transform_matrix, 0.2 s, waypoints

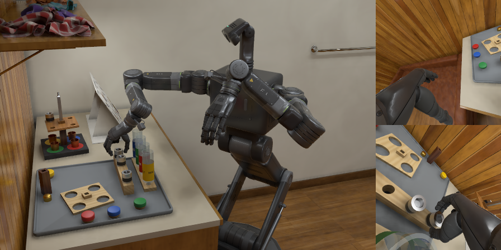R 455 -363 902, -11 -14 -98, 80 -60 0, 45, tips 15 16 124, 24 77 125, 6 76 125, -10 40 66, -21 40 59. L 499 148 1135, -1 0 -100, -100 0 1, 96, tips 15 12 123, 21 -106 124, 4 -106 125, -13 -107 122, -28 -104 102. Base. Camera 1539 786 1665, -75 -54 -38, -59 81 1
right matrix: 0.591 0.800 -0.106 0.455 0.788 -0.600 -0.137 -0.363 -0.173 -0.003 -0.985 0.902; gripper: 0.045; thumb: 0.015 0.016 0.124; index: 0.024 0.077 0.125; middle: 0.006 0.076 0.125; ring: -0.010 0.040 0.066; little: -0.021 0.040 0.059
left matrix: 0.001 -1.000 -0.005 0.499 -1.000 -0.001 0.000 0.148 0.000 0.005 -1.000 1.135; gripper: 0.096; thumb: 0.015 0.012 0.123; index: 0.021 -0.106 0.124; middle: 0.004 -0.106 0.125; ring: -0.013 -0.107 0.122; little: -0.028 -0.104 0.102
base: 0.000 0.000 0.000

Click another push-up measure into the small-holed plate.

right gripper: 0.037; thumb: 0.015 0.021 0.124; index: 0.024 0.072 0.125; middle: 0.006 0.071 0.125; little: -0.021 0.039 0.059
left matrix: 0.001 -1.000 -0.005 0.499 -1.000 -0.001 0.001 0.148 -0.001 0.005 -1.000 1.135
base: 0.000 0.000 0.001
